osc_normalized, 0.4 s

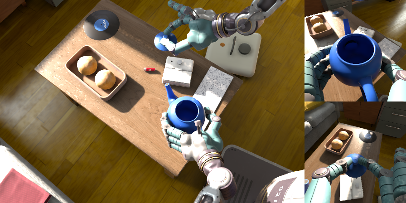R 737 -431 756, 79 10 -60, 16 -99 4, 17, tips 0 -25 232, 37 138 227, 0 21 234, -37 138 227. L 533 -182 631, 57 -60 -57, -73 -69 0, 147, tips 0 90 231, 37 -80 234, 0 -85 234, -37 -74 235. Camera 460 158 1727, 20 -29 -93, -89 -44 -5

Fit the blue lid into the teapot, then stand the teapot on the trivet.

[-0.558, 0.157, 0.096, 0.005, -0.005, 0.113, 0.97, 0.000, 0.000, 0.000, 0.000, 0.000, 0.000, 0.000, 0.000, 0.000, 0.000, 0.000, 0.000, -0.103, -0.399, -0.002, -0.006, 0.007, -0.342, -0.31, 0.000, 0.000, 0.000, 0.000, 0.000, 0.000, 0.000, 0.000, 0.000, 0.000, 0.000, 0.000]
